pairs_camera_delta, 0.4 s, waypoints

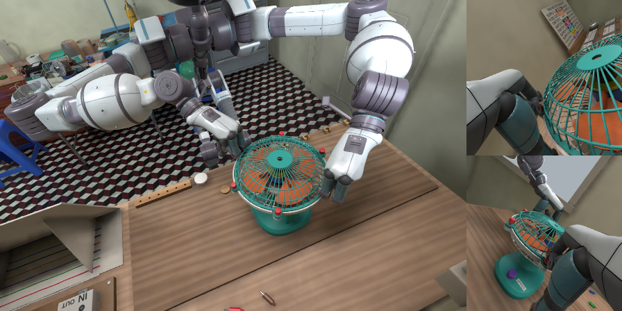R 11 5 657, 35 77 54, 66 21 -72, 45, tips 22 -14 152, 30 52 79, 8 49 80. L 222 103 532, -2 84 54, 51 -45 73, 44, tips 22 14 152, 30 -52 80, 7 -50 80. Base. Camera 1454, -13 -67 -73

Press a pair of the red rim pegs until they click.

R: position x=+5 y=+19 z=+13 rotation rx=+0.3 ry=-0.4 rz=+0.3 thumb thumb_x=+0 thumb_y=+0 thumb_z=+1 index index_x=+0 index_y=+0 index_z=+0 middle middle_x=+0 middle_y=+0 middle_z=+0 | L: position x=+4 y=+18 z=+13 rotation rx=+0.4 ry=+0.5 rz=-0.5 grip=-1 thumb thumb_x=-1 thumb_y=+0 thumb_z=+0 index index_x=+2 index_y=+0 index_z=+2 middle middle_x=+0 middle_y=+0 middle_z=+0 | base forward=+1 left=+0 turn_left=+0.0
